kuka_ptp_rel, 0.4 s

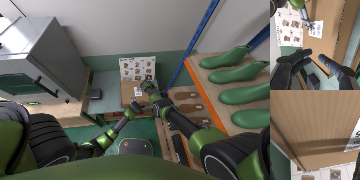R joints -18 35 29 -46 -57 -48, 697 -82 893, 40 17 -90, -17 98 11, 126, tips 0 -104 126, 12 104 128, -12 102 130. L joints -38 -8 104 -11 -85 47, 481 45 999, 81 14 -57, -56 -10 -82, 14, tips 0 16 146, 12 -15 146, -12 -15 147. Torso joints 826. Base. Camera 102 5 1816, 52 4 -85, 7 -100 0

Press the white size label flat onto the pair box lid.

R: PTP_REL {A1 0.01, A2 1.72, A3 -3.72, A4 -0.97, A5 1.37, A6 1.74}
R: SET_index({index_x 0.0, index_y -1.6, index_z 2.0})
L: GRIP(13.9)
